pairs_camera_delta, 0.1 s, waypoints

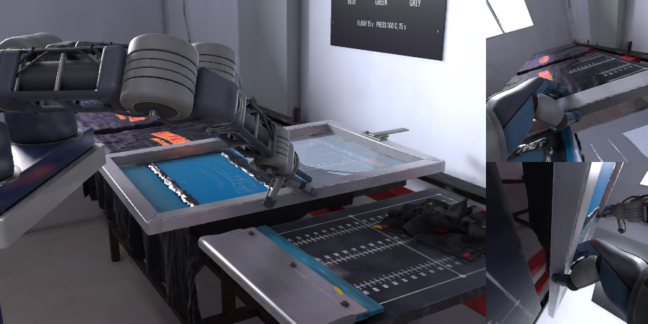R 138 60 1250, 75 49 44, -42 -16 89, 30, tips 13 20 104, 18 63 105, 3 62 105, -11 59 102. L -34 -63 1651, 44 61 67, 57 39 -73, 31, tips 13 -20 104, 18 -63 105, 3 -64 105, -11 -65 102. Camera 1379, -3 -95 -30

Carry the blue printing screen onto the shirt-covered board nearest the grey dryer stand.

R: position x=+3 y=+24 z=+3 rotation rx=-0.5 ry=+0.5 rz=-0.4 grip=-14 thumb thumb_x=+1 thumb_y=+37 thumb_z=-17 index index_x=-1 index_y=-25 index_z=-8 middle middle_x=+0 middle_y=-11 middle_z=-4 ring ring_x=+0 ring_y=-3 ring_z=-1 | L: position x=+3 y=+24 z=+5 rotation rx=+0.3 ry=-1.2 rz=-0.5 grip=-14 thumb thumb_x=+6 thumb_y=-37 thumb_z=-18 index index_x=-1 index_y=+24 index_z=-7 middle middle_x=+0 middle_y=+12 middle_z=-3 ring ring_x=+1 ring_y=+6 ring_z=-2
